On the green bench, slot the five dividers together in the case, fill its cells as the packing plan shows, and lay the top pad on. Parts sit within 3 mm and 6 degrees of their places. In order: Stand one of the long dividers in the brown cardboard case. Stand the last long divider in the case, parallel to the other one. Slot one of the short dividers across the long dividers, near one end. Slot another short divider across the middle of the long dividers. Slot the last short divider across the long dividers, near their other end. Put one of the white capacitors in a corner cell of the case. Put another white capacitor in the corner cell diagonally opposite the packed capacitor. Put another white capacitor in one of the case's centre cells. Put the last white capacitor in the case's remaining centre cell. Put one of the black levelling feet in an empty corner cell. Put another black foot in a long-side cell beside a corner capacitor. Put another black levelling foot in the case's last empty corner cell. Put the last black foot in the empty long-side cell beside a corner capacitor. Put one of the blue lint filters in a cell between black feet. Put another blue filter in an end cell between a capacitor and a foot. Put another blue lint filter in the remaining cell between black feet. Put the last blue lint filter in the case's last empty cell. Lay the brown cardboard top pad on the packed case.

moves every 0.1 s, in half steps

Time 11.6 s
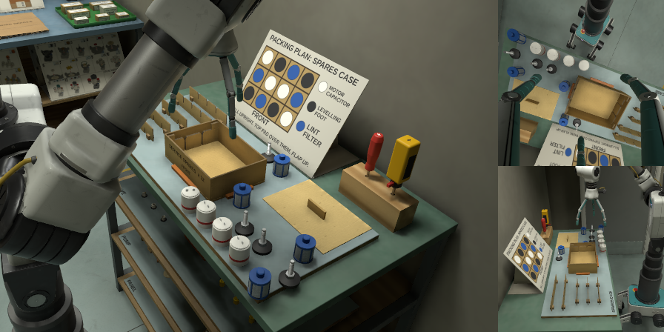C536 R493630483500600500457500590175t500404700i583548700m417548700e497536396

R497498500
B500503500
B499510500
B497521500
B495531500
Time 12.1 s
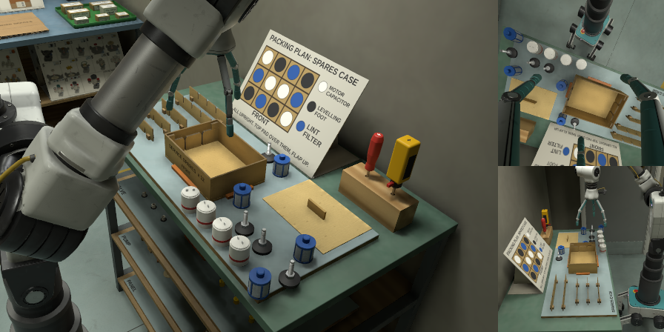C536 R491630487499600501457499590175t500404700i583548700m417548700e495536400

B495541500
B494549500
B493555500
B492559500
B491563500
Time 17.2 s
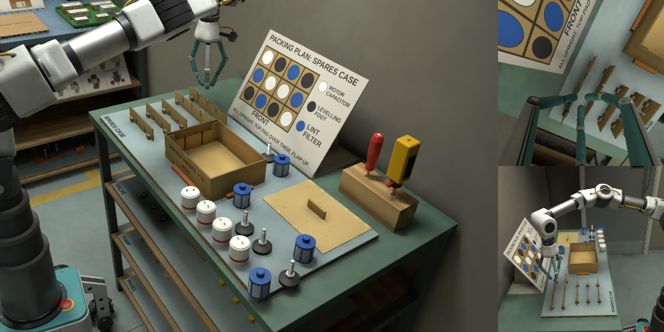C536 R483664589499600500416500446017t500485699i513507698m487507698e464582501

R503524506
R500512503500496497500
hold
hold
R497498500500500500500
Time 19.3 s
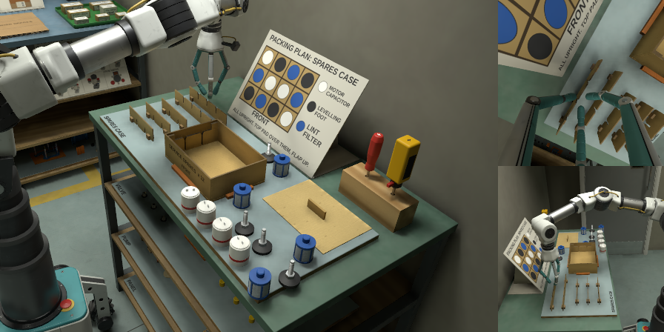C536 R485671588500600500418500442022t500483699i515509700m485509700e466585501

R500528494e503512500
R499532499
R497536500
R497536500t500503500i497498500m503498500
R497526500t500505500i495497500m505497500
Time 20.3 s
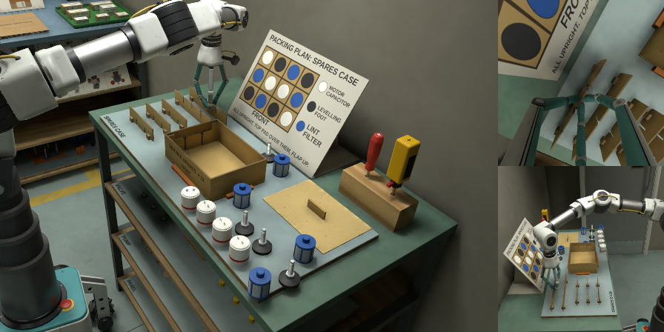C536 R485681587500600500418500443004t500491700i507504700m493504700e467589501

Rt500502499i497498499m503498499
Rt500509497i490493495m510493495
Rt500517493i482489490m518489490
R496494501t500521491i477486487m523486487
R496470501i478486488m521486488
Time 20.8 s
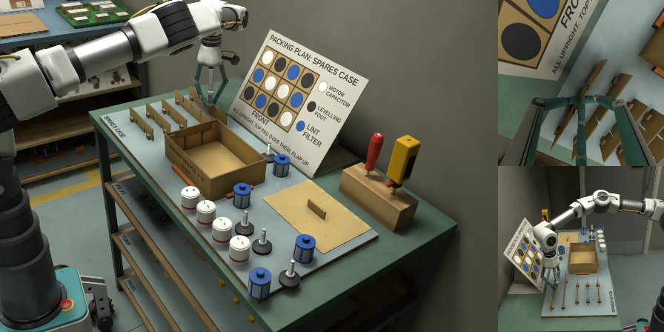C536 R485680587500600500418500443000t500493698i504503699m496503699e467589501

R497440500m521485489
R497408497t500518493i479485489
R500392489
R505404459
R513430427
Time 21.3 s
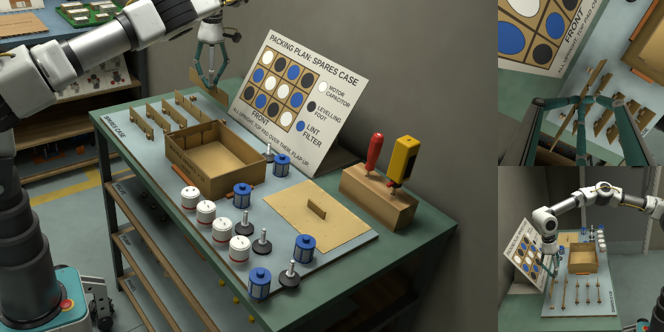C536 R486661583500600500418500443000t500493699i504503699m496503699e466580497

R520462397497500500500
R525480384e534462397
R523492380497498500500
R523494380
R521496380496500499500
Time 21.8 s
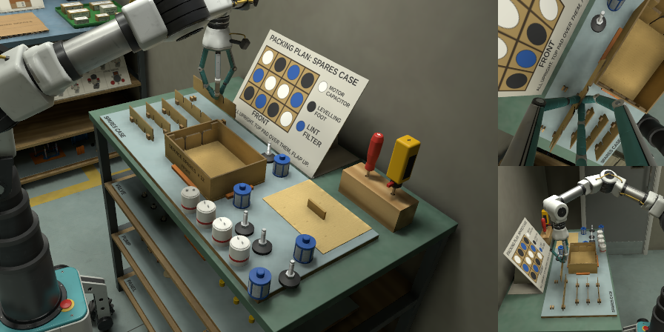C536 R491658557501600500418501442000t500493699i504503699m496503699e474570473

R522496382
R522496382496500499500i480484489m520484489
R523496380e508490395
R523496380
R523496383497500500500
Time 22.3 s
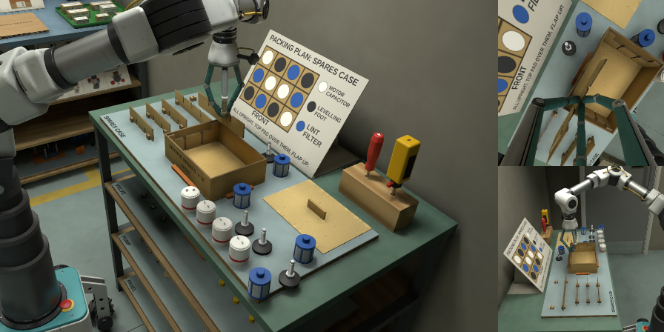C536 R497657530502600498418501442000t500493699i504503699m496503699e476567448

R520498386
R519498396496500499500
R514504420
R508510448
R503510475
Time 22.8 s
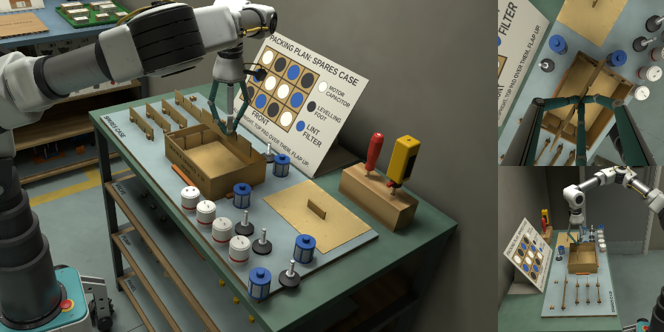C536 R501659510503600497418500442000t500493699i504503699m496503699e475568429

hold
hold
Ri480483489m519483489
hold
hold
hold
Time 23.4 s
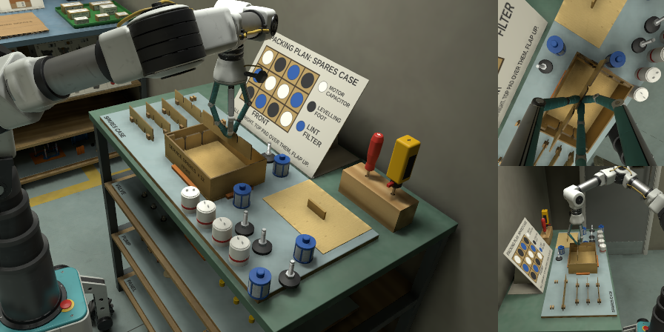C536 R502659510503600496418500442000t500492699i504502699m496502699e475569428

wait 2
R494504506
R491510511501500501500i481483489
R490514513
R491512511
R491508508
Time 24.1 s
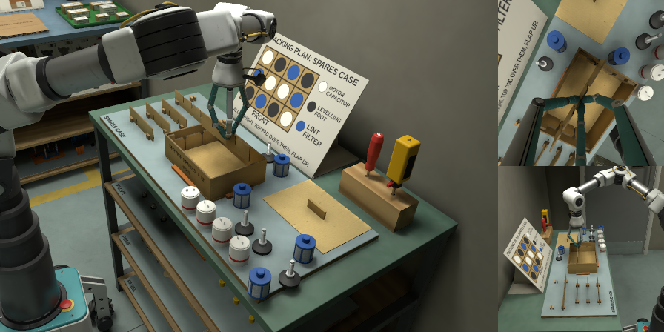C536 R500662512502600497418500442000t500492699i504502699m496502699e476570430

R493504507
R494504503501500501500
R497506500504500501500
R500508497506500503500e502510487
R500506497506500503500
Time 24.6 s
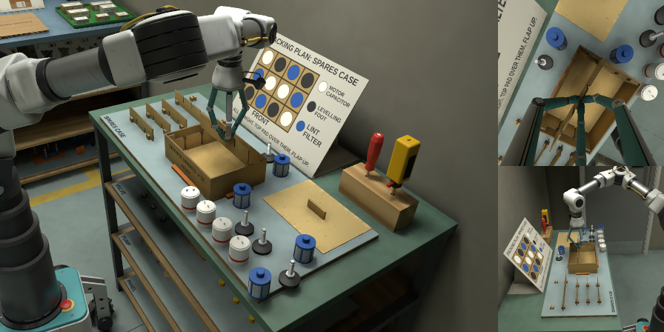C536 R500664512500600499418500442000t500492699i504502699m496502699e476571429

R499506499i482483489m518483489
R497506500
R497508500
R499506501
R499504501
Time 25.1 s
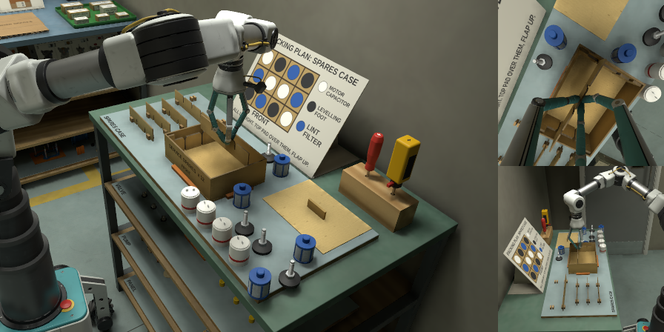C536 R500665512500600500418500442000t500492699i504502699m496502699e477572428

R497502500
hold
hold
hold
R499502501
R499510501e509524494
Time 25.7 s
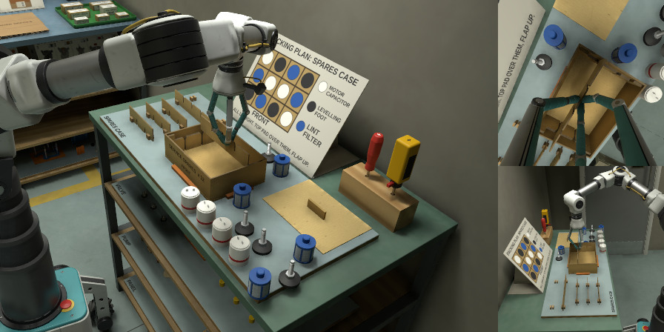C536 R500666512500600500418500442000t500492699i504502699m496502699e477572428

R499522501501500501500t500520492i483483490m517483490e511534492
R497532500e513538493
R497550500500500500500
R496560501
R497552503
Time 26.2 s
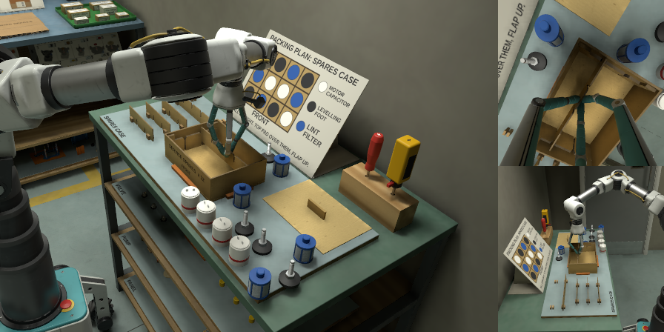C536 R500676512499600500418500442000t500492699i504502699m496502699e479579428

R499534501i477488488m523487488
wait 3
Rt500514495i483490492m517490492
Rt500505499i494496498m506496498
Rt500499500i501500500m499500500
Rt500499500i501501500m499500500
Rt500499499i501501499m499501499
Rt500498500i502501500m498501500
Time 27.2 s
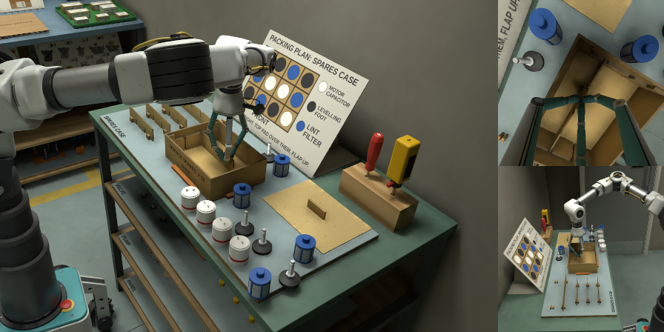C536 R500679512499600500418500442004t500490699i506505699m494505699e480581429

Rt500497500i502501500m497501500
hold
R496492501t500499500i503501500m497501500
R496466501i503501500
R497436503i503501500m498501500
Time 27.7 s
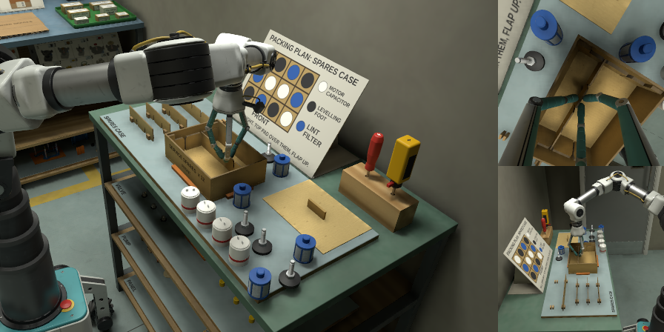C536 R500677512499600500418500442011t500487699i510506699m490506699e480581428

R493408513
R485402531
R471428565m499500500e495462552
R459466598t500496500i503502500m496502500
R450494618t500495500i504502500
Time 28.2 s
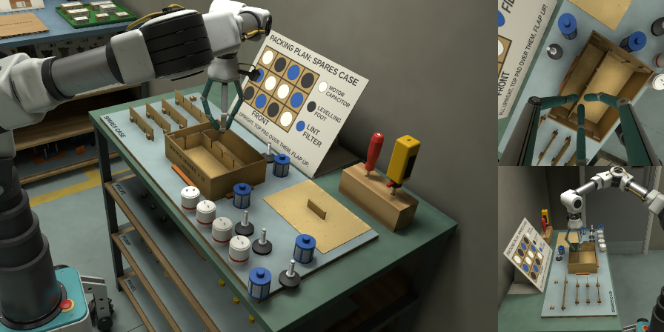C536 R495662524500600500418500442016t500485699i512507699m487507699e478573436

R448504625
R448504622
R448504622
R448504622m499500500e488508612
R448504622e480506617
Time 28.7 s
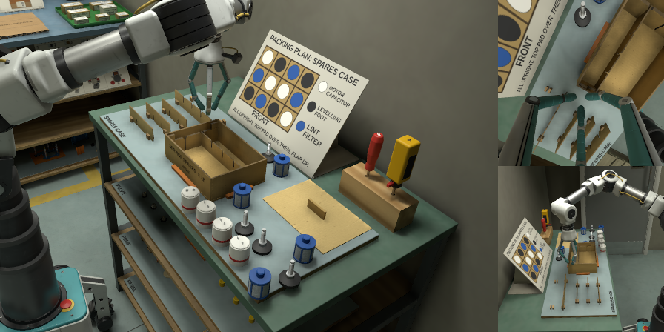C536 R485663552499600500418499442021t500482699i515509699m485508699e478573462

R448504622
R448506619
R453516612501500499500
R459526598
R469536566
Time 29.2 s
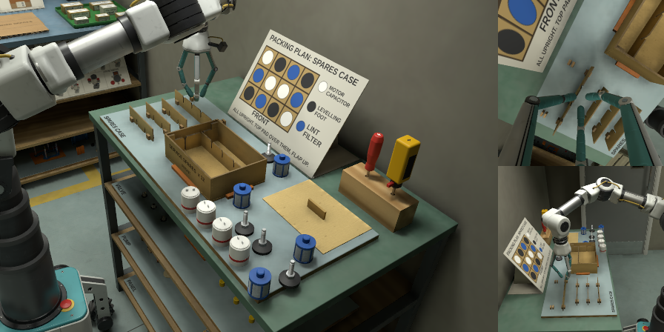C536 R475667577499600499418499442022t500482699i515509699m485508699e471577487

R482538534
R494528508
R499514501
hold
R497500500
hold
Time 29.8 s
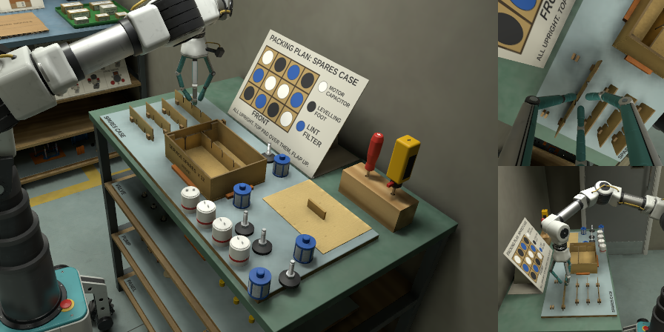C536 R474672579500600500418500442022t500482699i515509699m485508699e470581491

hold
R497512500
R496526501499500499500
R496538501
R497538503t500501500i498499500m502499500
R499528501t500504500i496498500m504498500
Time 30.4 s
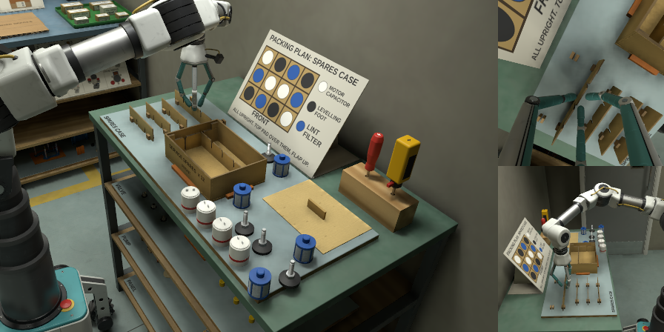C536 R473678579500600500418500442021t500483699i514508699m485508699e470583492

R497518500m504498500
R497508500t500503500i496498500m504498500
R497504500t500503500i496498500m504498500
Rt500503500i496498500m504498500
Rt500503500i496497500m504498500
